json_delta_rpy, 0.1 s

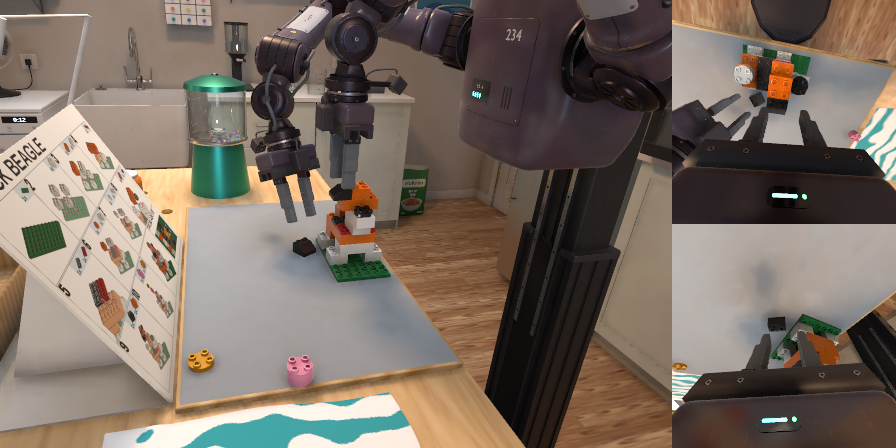R 451 -76 77, -20 32 -93, -85 -52 0, 37. L 404 19 179, 0 0 -100, -8 100 0, 44. Base. Camera 614 698 410, -26 -87 -41, -96 27 5

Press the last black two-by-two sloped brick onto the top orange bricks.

{"right": {"position": {"x": 0.5, "y": 4.5, "z": -4.8}}, "left": {"position": {"x": 10.2, "y": 21.8, "z": -5.3}, "rotation": {"roll": -0.3, "pitch": 0.2, "yaw": 8.2}}}
